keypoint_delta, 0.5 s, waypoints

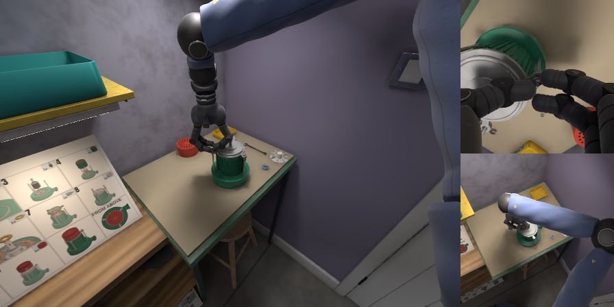R -65 373 534, 4 100 1, -100 4 5, 0, tips 0 -13 159, 15 12 161, -15 5 157. Base. Head -8 36. Camera 534, 0 59 80, 100 0 0

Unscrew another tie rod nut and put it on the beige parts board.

R494499499489500515504500481t500507496i500492496m500500500 B500500500 E500500
